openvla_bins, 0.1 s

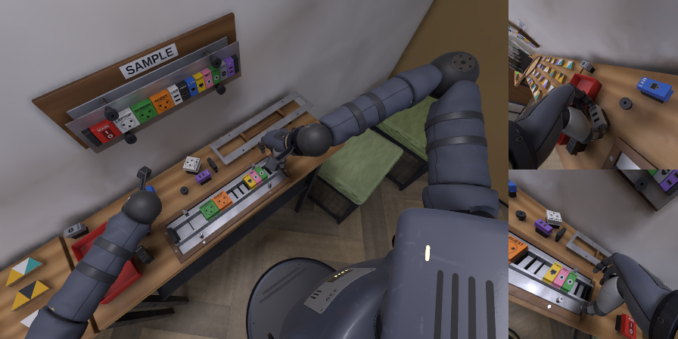R 52 -32 715, -2 50 87, -60 -70 39, 44, tips 15 6 124, 15 87 125, 6 44 73, -10 40 62, -22 39 57. L -337 174 675, 2 48 88, 99 -12 5, 27, tips 15 -17 125, 15 -74 126, 6 -44 74, -10 -40 66, -21 -39 60. Base. Camera 711, -2 -48 -88

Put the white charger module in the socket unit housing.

147 118 133 126 125 130 117 128 128 128 128 128 128 128 128 129 128 128 129 128 128 129 128 126 125 128 128 128 31 129 124 127 128 132 127 128 128 127 128 128 127 128 128 128 128 128 128
